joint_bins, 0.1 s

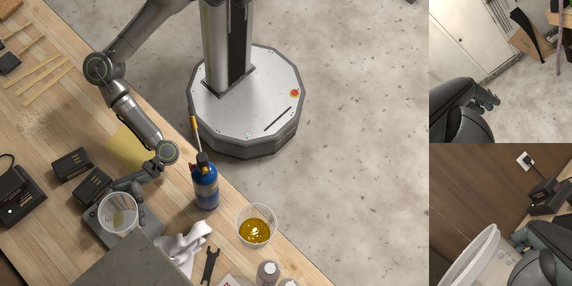R joints -20 57 97 152 86 9, 344 -888 98, 63 -76 -16, -77 -64 2, 95, tips 18 -14 146, 25 99 149, 4 98 150, -15 98 145, -33 101 130. L joints 21 136 124 119 -53 37, 446 406 526, 0 0 -100, -100 0 0, 114, tips 18 13 147, 25 -124 148, 5 -124 149, -15 -125 145, -33 -123 122. Torso joints 825. Camera 873 -933 1549, -32 26 -91, 69 73 -3

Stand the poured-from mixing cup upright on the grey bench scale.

128 128 127 127 128 128 179 128 128 128 128 128 128 128 128 128 128 128 128 128 128 128 128 128 128 128 128 128 255 128 128 128 128 128 128 128 128 128 128 128 128 128 128 128 128
